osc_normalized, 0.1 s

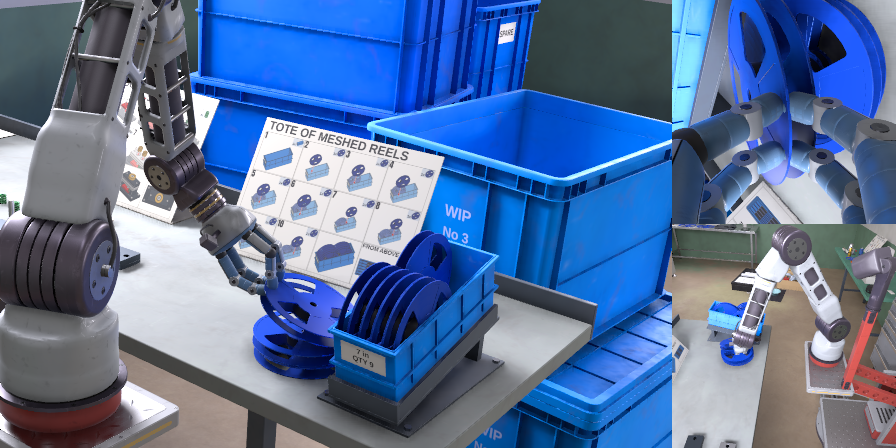R 736 7 124, 29 -63 -72, -29 66 -69, 0, tips 18 -7 145, 18 7 145, -18 6 146, -18 -8 145. Base. Camera -471 -952 802, 77 53 -35, 59 -80 8

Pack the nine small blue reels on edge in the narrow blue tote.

[0.007, -0.025, 0.149, 0.097, 0.007, -0.016, 1.00, 0.000, 0.000, 0.000, 0.000, 0.000, 0.000, 0.000, 0.000, 0.000, 0.000, 0.000, 0.000, 0.000, 0.000, 0.000]
